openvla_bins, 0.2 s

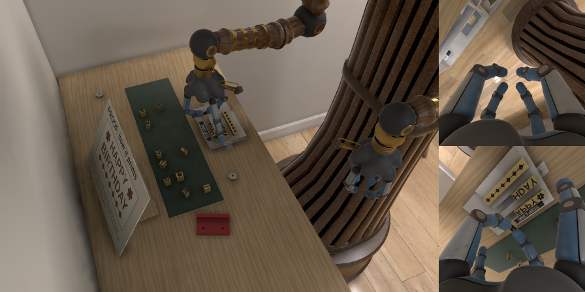R -47 -108 1324, -2 62 79, -90 32 -28, 11, tips 0 -15 163, 120 0 176, 0 16 163, -115 0 177. L 416 113 1156, -1 63 78, -42 -71 57, 34, tips 0 27 179, 27 0 179, 0 -27 178, -27 0 179. Base. Camera 1844, 0 -63 -78

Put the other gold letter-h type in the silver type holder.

133 137 133 128 134 136 0 128 128 128 128 128 128 128 128 128 128 128 128 128 128 128 128 128 128 45 128 128 128 128 128 128 128 128 128 128 128 128 128 128 128
